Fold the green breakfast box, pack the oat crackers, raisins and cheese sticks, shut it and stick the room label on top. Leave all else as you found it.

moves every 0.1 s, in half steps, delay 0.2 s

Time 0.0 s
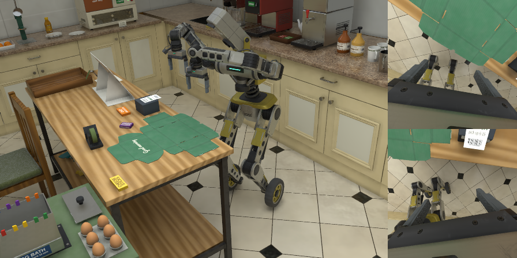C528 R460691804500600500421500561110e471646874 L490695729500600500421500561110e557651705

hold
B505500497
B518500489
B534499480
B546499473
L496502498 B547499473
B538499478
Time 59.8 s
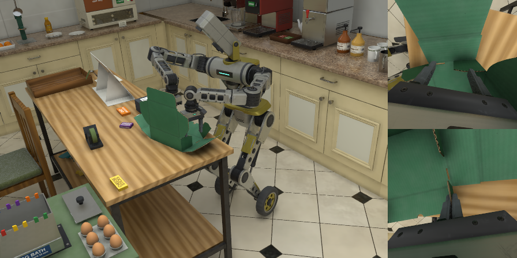C528 R450731726499600499427500568002e429662792 L481729668497600498413497451076e554683665

R481508475517502484500
R478514472505500494500
R475520468
R475528468
R479536470496504503504
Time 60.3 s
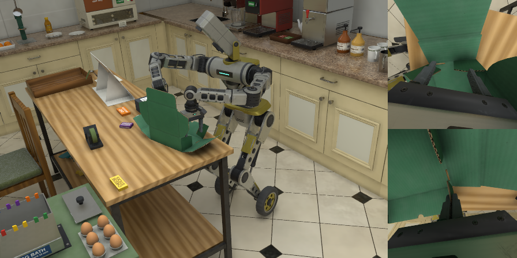C528 R445732721515597517426500567003e432667782 L481729667497600498413497451076e554683665

R482542473
R486546478497504501500e504518482
R488548483
R493548488
R497546492
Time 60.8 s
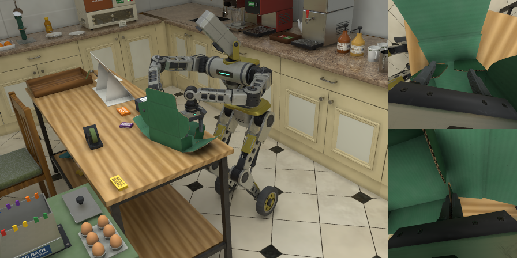C528 R440736715514598516426500567003e433670776 L481729667498600498413497451076e554683665

R500542496
R501532498
R503526499
hold
R504524502
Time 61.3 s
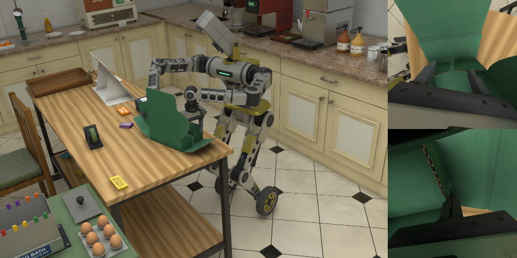C528 R439741713515598516426500568003e434673775 L481729667497600498413497451076e554683665

hold
L503518504506500492500
R501520498500498500500 L500512504516492485500
R497520492500496500500 L496506503524482478500
L496506505523474476500
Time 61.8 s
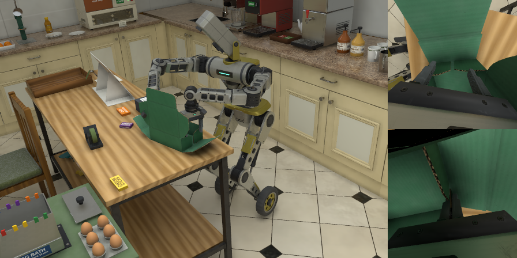C528 R439741713514598515426500568003e434673774 L481728668499600499413498451076e552683666

R496516494 L495508506515470478500
L495512506507466486500
L495516506500464491500
L498522504490476502500
L503528499484490510500
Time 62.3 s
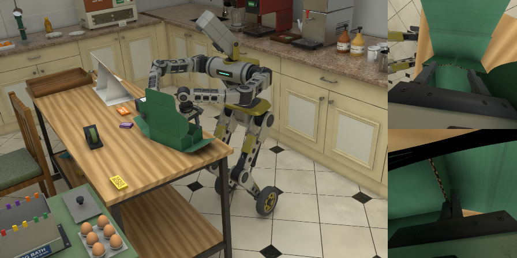C528 R438743712515598517425500566003e434674773 L478727670509599512431515429076e544682669

R499510497 L505526498486496511500
L505524498493498505500
hold
L504520500501500498500
hold
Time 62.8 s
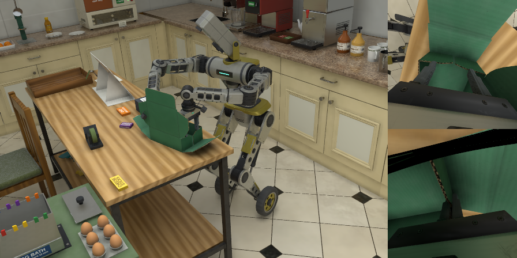C528 R438743712515598517425500566003e434674773 L478728670500600501434500425076e550683667

hold
R499502497497502501540 L504522500501500498492
R497492496497502501540
R496476494497500501540 L504524497
R493458492500500500540 L502524496
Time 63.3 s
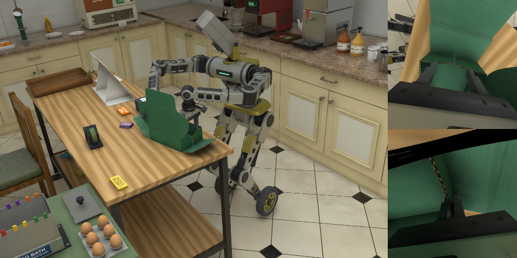C528 R438741712514598515425501566043e434674773 L479728670500600502434501425068e550683667

R487432489500500500532 L500524500
R481412493499502502500 L497524501
R468416516490508502500 L497524501
R454436544481516502500e468460585
R440460564478518500500e460474610
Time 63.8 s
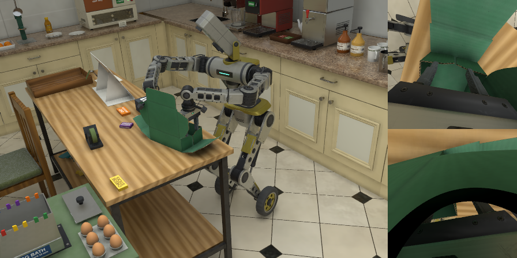C528 R434724712514598512426502568080e434666776 L478728670501600502434502425068e549683667

R433482570479518498500e464494611
R423506567482518496500e470514599 L497524501500500500500
R417524566488516492500e479524581
R415532566491514491500
R416534564491514491500
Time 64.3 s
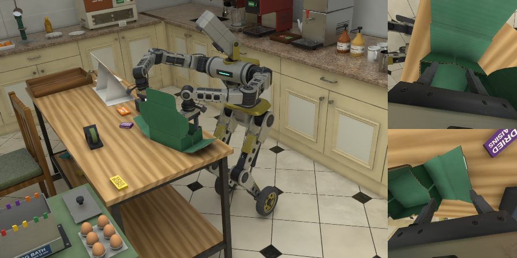C528 R414721732517598491440518578080e426665803 L478728671501600501434502425068e549682667

R416532564491514491500
R420536559490512493500
R454556531491504496500
R492570498495496497500
R526544470496492498500
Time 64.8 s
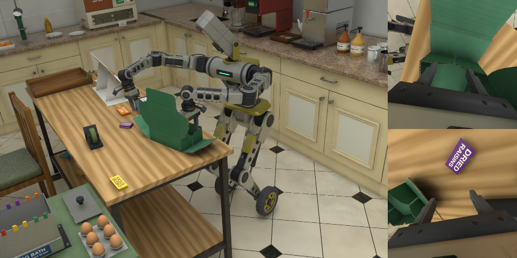C528 R397730745521596481448528581080e424674816 L478728671502600501434502425068e549683667

R542504454496490498500e501494480
R548468446496486503500e503476475
R548448446499484506500
R555442442506482512500
R559444437511482519500
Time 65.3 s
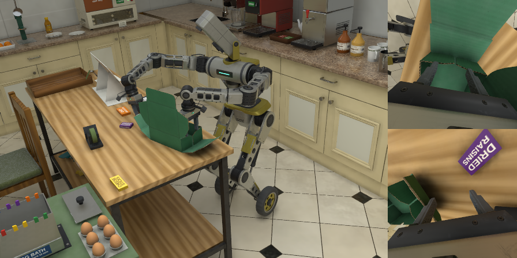C528 R408728733522596481438529573079e424673811 L478728671501600501434502425067e549682667

R560450436516482523500
R563462435519482525500
R564478436518488522500e533460418
R568492437515494519500e536468422
R562508446
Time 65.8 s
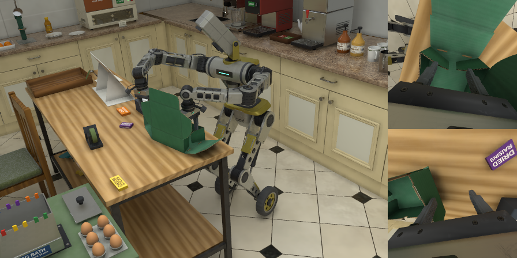C528 R421717720505600496426506567076e429662793 L478728669501600499434500424070e549682667

R550520451501498503500
R532526471
R529530476
R523534480
R516536485
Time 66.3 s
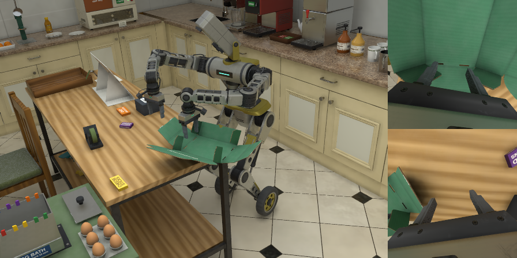C528 R433723708500600500425500566080e434662781 L478731671501600501434501425068e549684667

R508538488496500505500
R501540489489500508500
R494542486482502514500
R488540483478502518500
R485538484477500520500e493500514
